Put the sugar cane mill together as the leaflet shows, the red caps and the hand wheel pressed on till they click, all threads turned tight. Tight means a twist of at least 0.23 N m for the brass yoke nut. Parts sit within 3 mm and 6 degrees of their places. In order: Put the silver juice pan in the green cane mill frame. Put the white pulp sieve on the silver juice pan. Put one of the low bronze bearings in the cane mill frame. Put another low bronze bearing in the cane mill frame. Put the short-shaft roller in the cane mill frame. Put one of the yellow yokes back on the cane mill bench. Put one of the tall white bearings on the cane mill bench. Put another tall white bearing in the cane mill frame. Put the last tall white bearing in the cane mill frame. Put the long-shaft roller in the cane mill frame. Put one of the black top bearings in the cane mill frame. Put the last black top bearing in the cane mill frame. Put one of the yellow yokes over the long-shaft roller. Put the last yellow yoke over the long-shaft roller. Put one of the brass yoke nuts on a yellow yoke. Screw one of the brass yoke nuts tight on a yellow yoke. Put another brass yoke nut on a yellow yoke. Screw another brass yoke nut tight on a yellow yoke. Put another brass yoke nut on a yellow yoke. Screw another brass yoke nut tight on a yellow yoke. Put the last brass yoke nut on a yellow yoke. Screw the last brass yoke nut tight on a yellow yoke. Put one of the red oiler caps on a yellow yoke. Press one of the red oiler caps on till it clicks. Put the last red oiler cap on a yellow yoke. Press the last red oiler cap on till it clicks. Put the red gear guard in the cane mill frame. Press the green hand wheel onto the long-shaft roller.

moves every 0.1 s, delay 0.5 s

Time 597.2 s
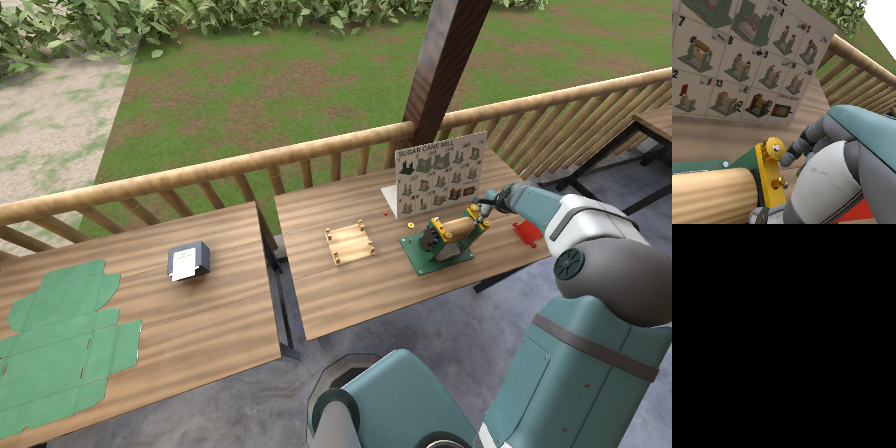C557 R623663363498600495545505589032t515513624i514577625m507544574e579564270 E560557

R493501504i500509501
R493501505499498500500i500511501
R494501506i500513500
R495501507i500515500
R496502507500499500500i500516500
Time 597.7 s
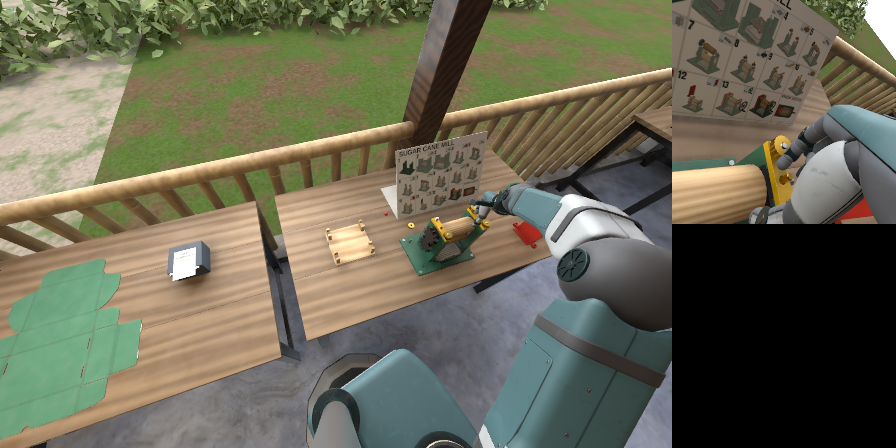C557 R620663362498600495545505589030t515513624i516571625m507544574e578562270 E560557

R498502508i499518500
R500501508i499519500
R503501508i498520500
R506501506i497517500
R506501504i497508499
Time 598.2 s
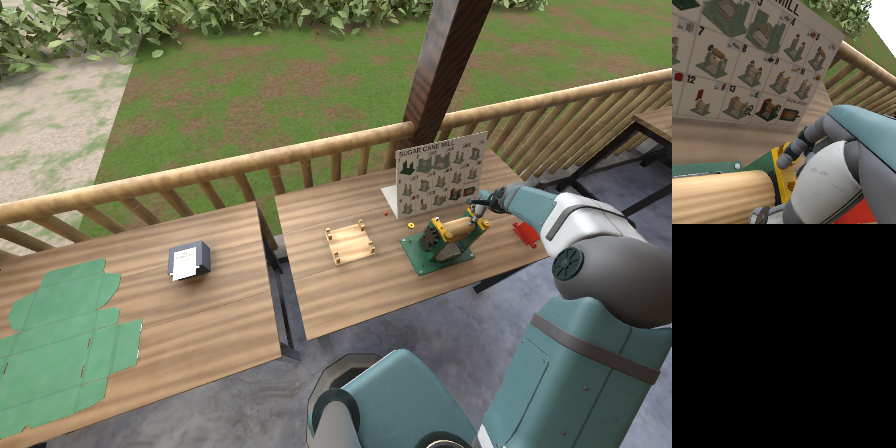C557 R618663363498600495543506590030t515513624i516572625m507544574e577562271 E560557

R506500502i498498500
R505500501i500490500
R506500500500501500500i501489501
R506500499i501489500
R506500498500501500500i501489500
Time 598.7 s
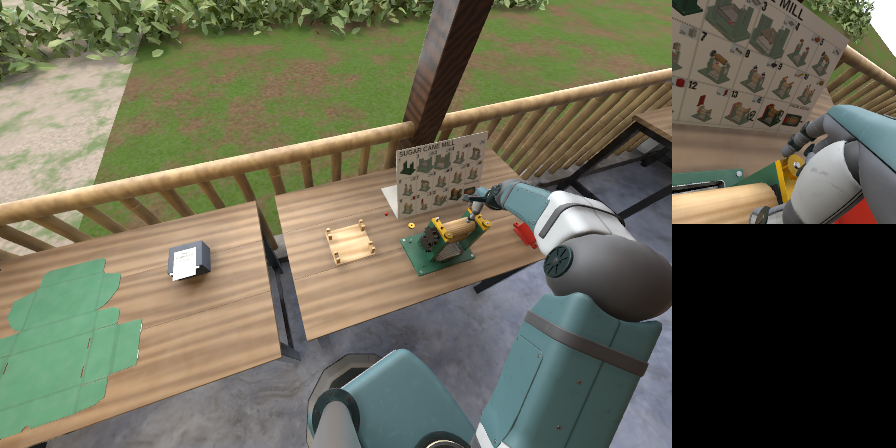C557 R617663366498600495542506590040t515513624i516592625m507544574e577565272 E560557

R505500496500501500500i500489500
R505500494i500489500
R505500493500501500500i499488500
R504500492i499486500
R502500492500501500500i500486500
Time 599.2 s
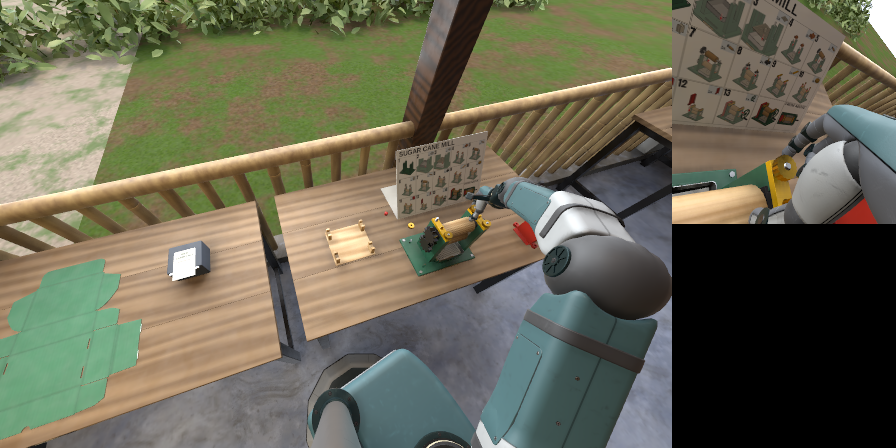C557 R620663367498600495543506590038t515512624i515587625m507544574e579566272 E560557

R500500492i501486499
R498500492i502487499
R496500493
R494499495
R493499497i502497500
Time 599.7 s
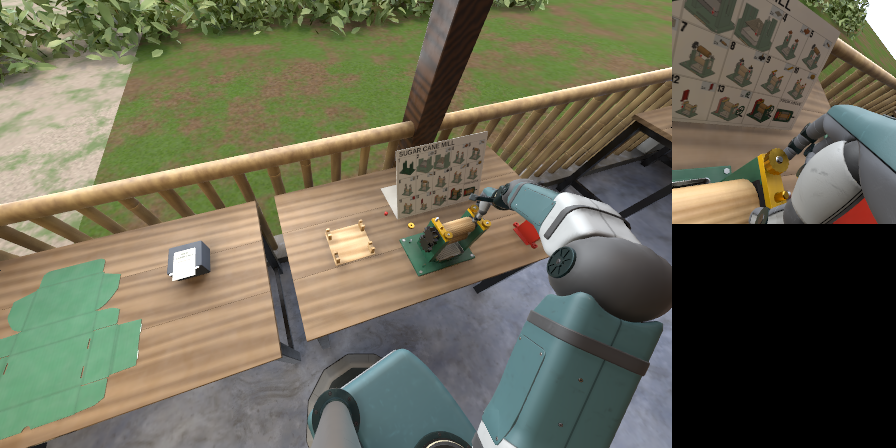C557 R622663365498600495545505589037t515513624i514585625m507544574e579566272 E560557

R492500499i502500500
R493500500i501504501
R493500501499499500500i501506501
R493501502i501508501
R493501504500499500500i501510501
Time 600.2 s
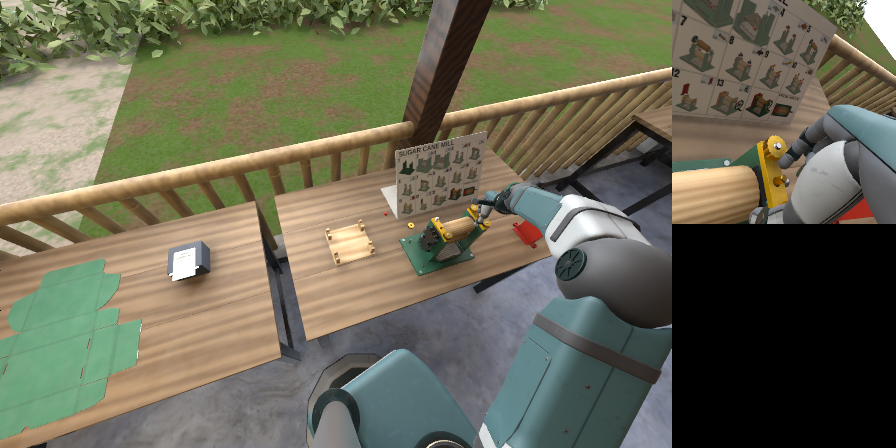C557 R622663362498600495545505589030t515513624i514573625m507544574e579563270 E560557

R493501504500499500500i500512501
R494501505i500514501
R496501507500499500500i500515501
R497502508i500516500
R498502508500499500500i499518500
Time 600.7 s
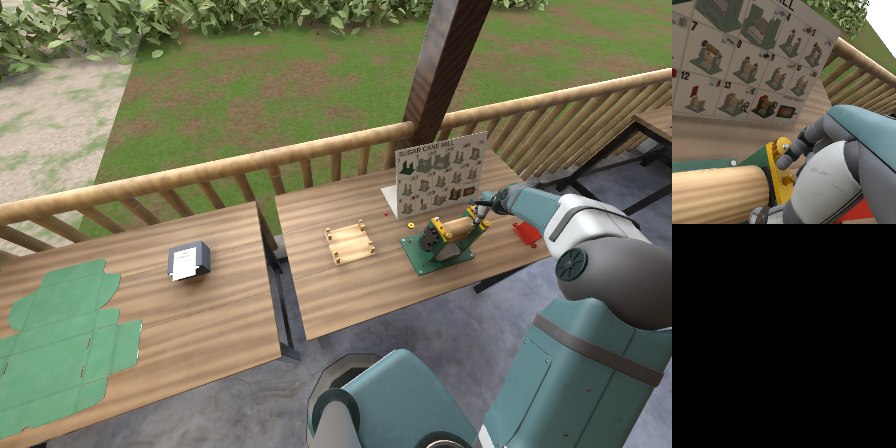C557 R620663362498600495544506589029t515513624i516571625m507544574e578562270 E560557

R501501508i498519500
R504500507i498518499
R507500505500500500500i497515499
R507501504i497508499
R506500502i497501500
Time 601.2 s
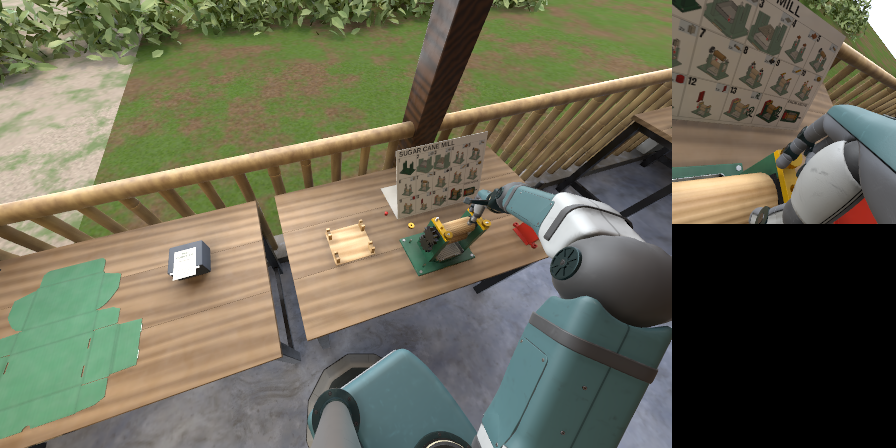C557 R617663364498600495543505590030t515513624i517573625m507544574e577563271 E560557

R505500500500501500500i500491500
R506500499i501488501
R506500499500501500500i502489500
R506500498i501489500
R505500496500501500500i500489500
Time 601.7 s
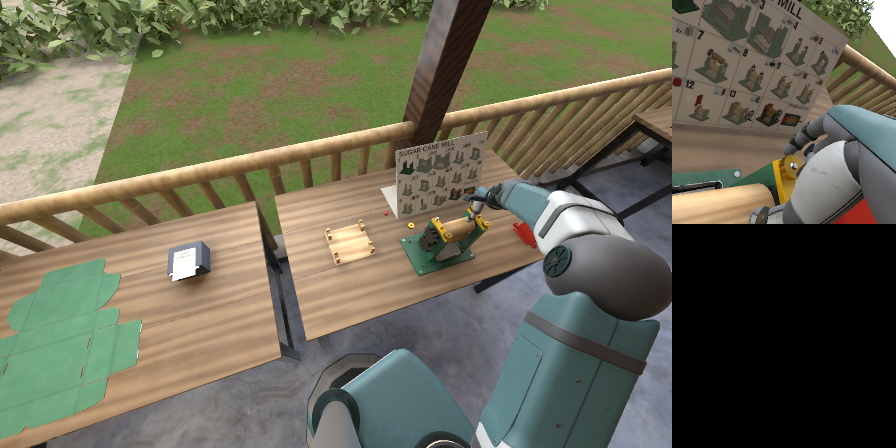C557 R618663367498600495542506590041t515512624i515593625m507544574e577565272 E560557

R505500494i500489500
R505500493500501500500i499488500
R505500492i499486500
R504500491
R501500491500501501500i500485499
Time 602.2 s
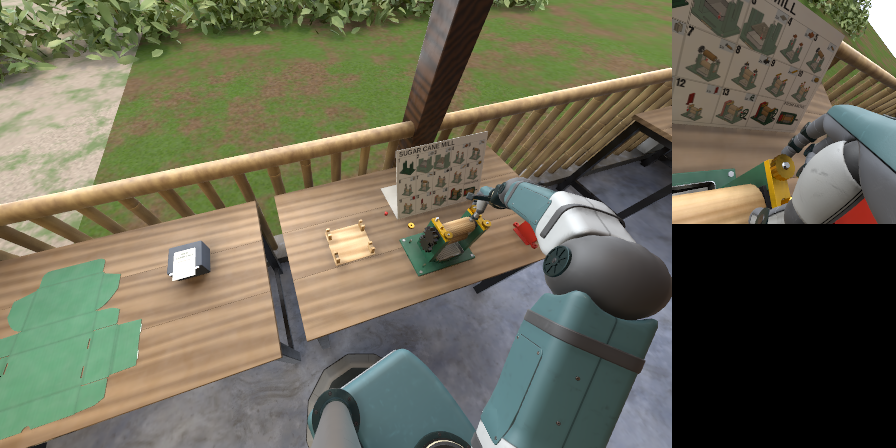C557 R621663367498600495543506590038t515512624i516587625m507544574e579566272 E560557

R498500491i501485499
R496500493i502488499
R494500495
R494499497i501500500
R494500498500499500500i501504501
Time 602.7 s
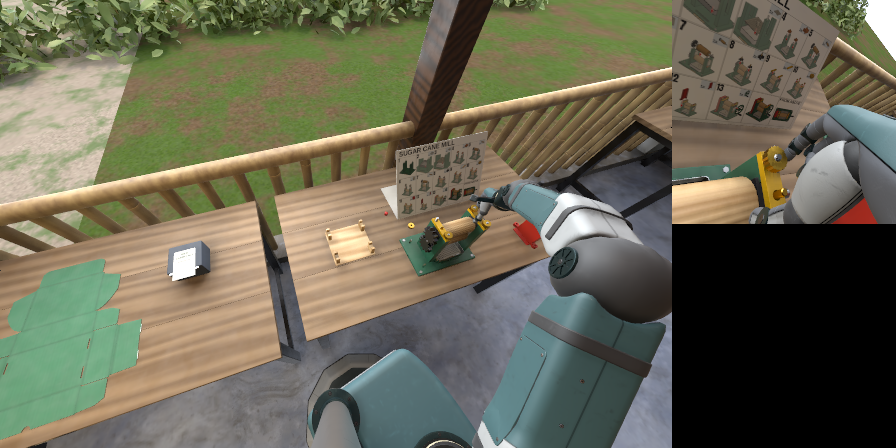C557 R623663365498600495545505589036t515513624i514585625m507544574e579565271 E560557

R494500499i501507501
Ri501508501
Ri501509501
Ri501510501
Ri501511501
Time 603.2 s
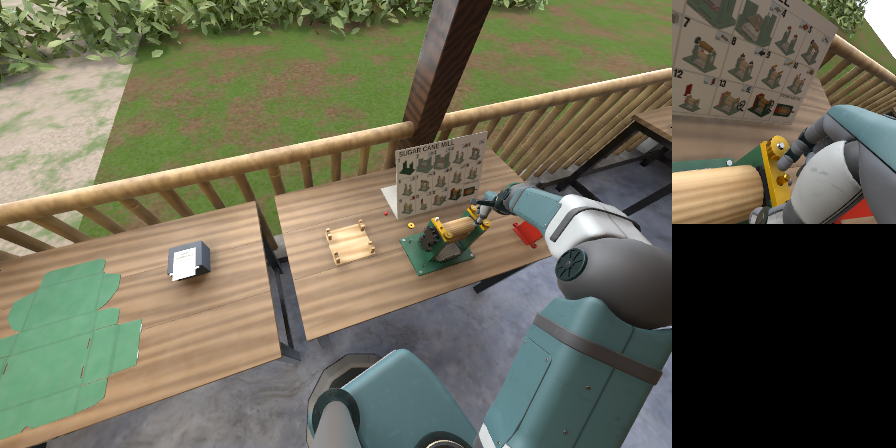C557 R622663362498600495545505589029t515513624i515570624m507544574e579563270 E560557

Ri501513500
Ri501514500
R499500503t500506500i500503500
R499495506500498499500i500499500
R500488510500496498500t500506500
R503488517500493495500t500504501
R505495522500490493500t500504500i500497500
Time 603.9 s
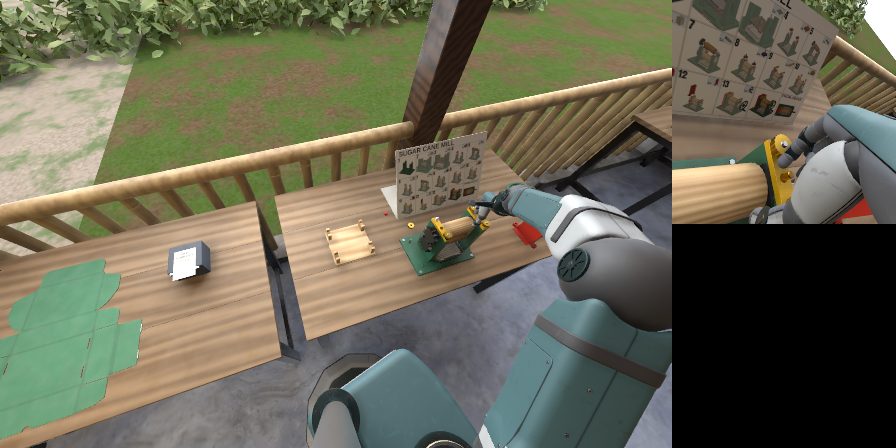C557 R620663361498600495545505589031t515513624i515574625m507544574e578562270 E560557

R506502522500491493500t501510498i501489498m500500498
R504505518501493495500t500501500i500500501m500500501
R502509510501496497500
R501513503t499496501i499506501
R500510501
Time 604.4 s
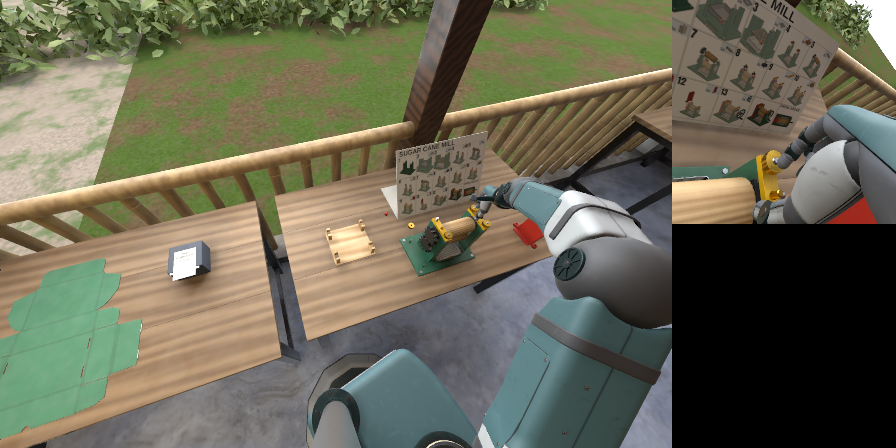C557 R622659366503600495538503592024t515519625i515573625m507544574e578563270 E560557

hold
hold
hold
Rt500506500i500496500
hold
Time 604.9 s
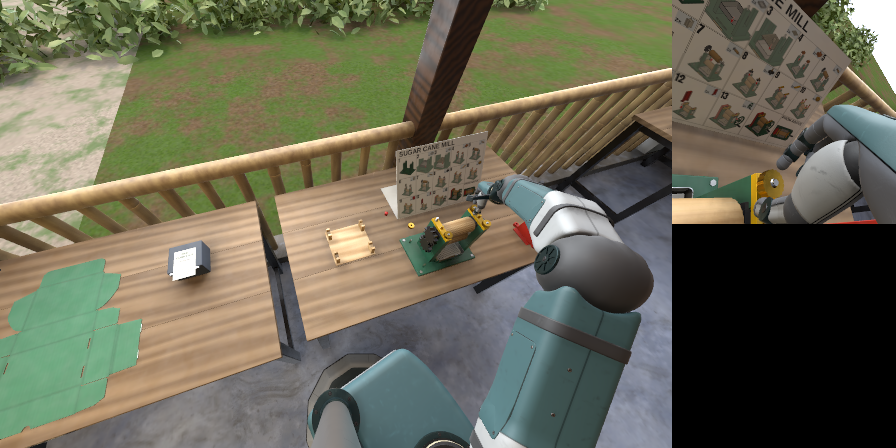C557 R624664372510599496530501595021t515521624i515572626m507543575e579570275 E560557

Ri500495500
Rt500505500i500495500
Rt500499500i500495500
Rt500499500i500495500
Ri500495500
Rt500507499i501495499
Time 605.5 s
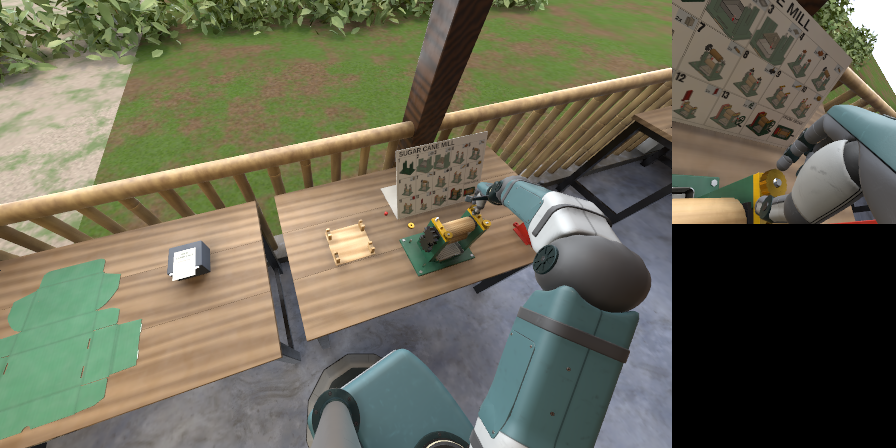C557 R623664372510599496530500595017t515525624i515570625m507544575e579570275 E560557

R500500499t502525493i504479492m500500497
Rt504539483i507465482
Rt505543478i508460476m500500497
Rt505543478i508459476m500500497
Ri509459475m500500497
R501499500501503502500m500500497
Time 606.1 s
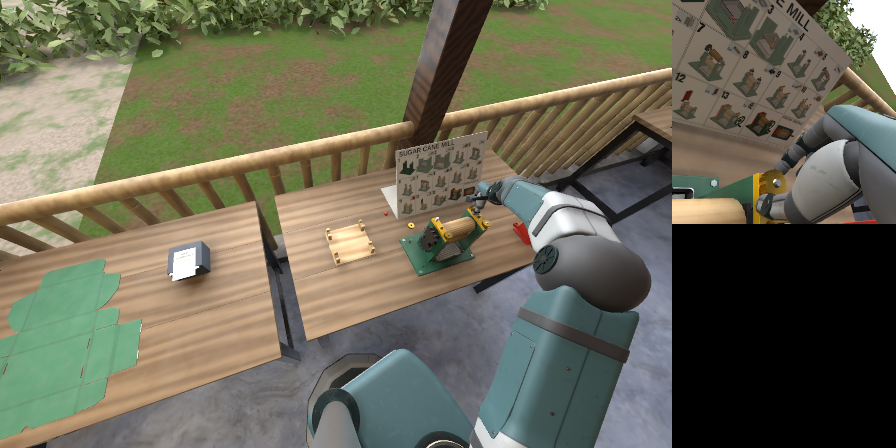C557 R623664372510599496530500595013t515526625i515564626m507544575e579570275 E560557

R502500500502507505500m500500497
R502500500503510506500
R502499499503510506500i509459476m500500497
R502499499502506504500
Rt508543478m500500497
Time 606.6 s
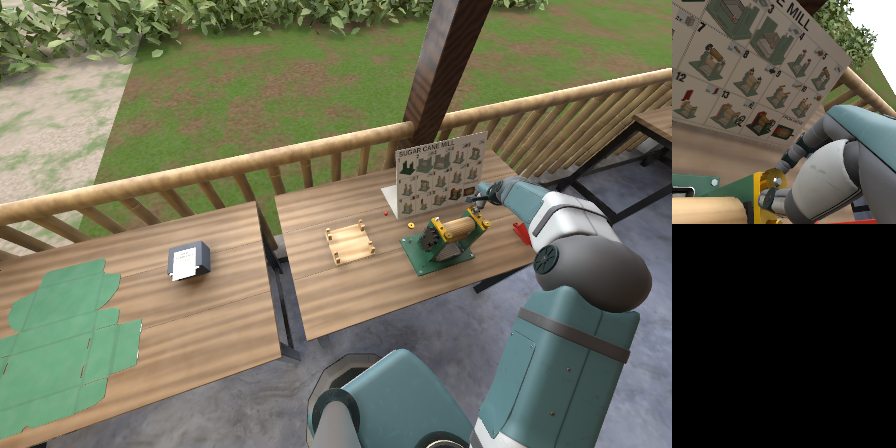C557 R623664372509599497531500595008t516530624i515563625m507544570e579570275 E560557

hold
R501500500
R501500500500501501500m500501498
R502500499501504503500
R502500499502508505500
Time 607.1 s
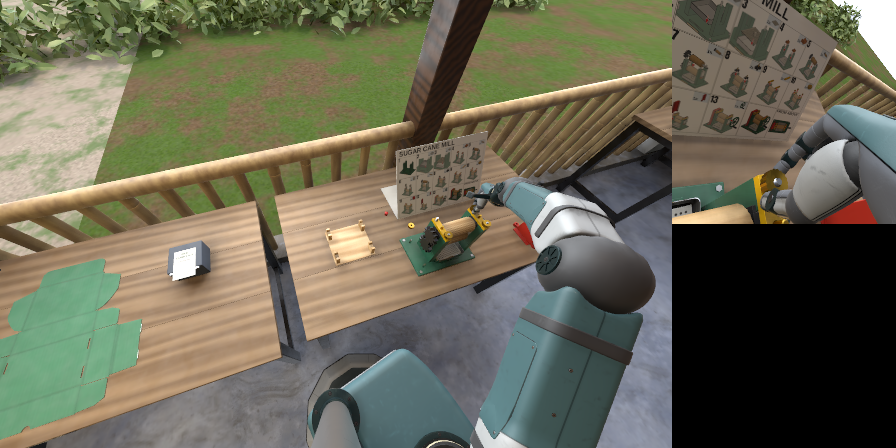C557 R623664372500600500544500590008t513530624i516562625m507544566e580570275 E560557

R503500499503510506500
R503500498504510506500
Rt511543477i508460476
R502500499501502501500
hold
hold
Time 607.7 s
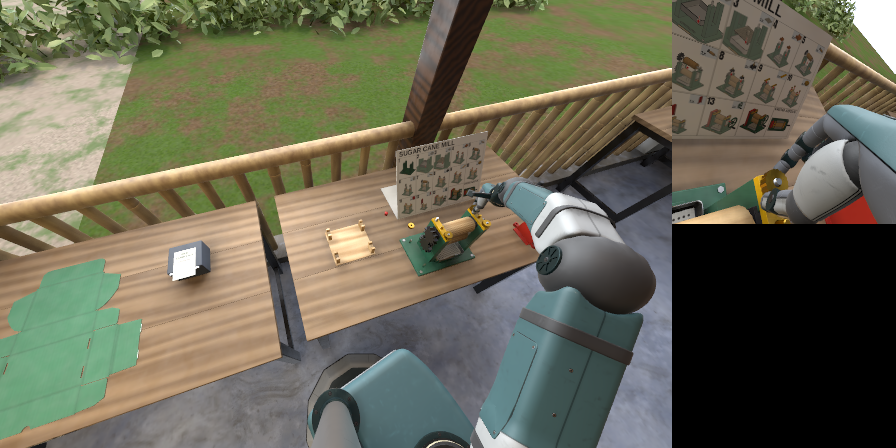C557 R623664372498600501547500588009t513530624i516562625m507545563e580570274 E560557

R503500499501504502500t513542477
R503500498503507504500
R503500498504509505500
R503500498504509505500
hold
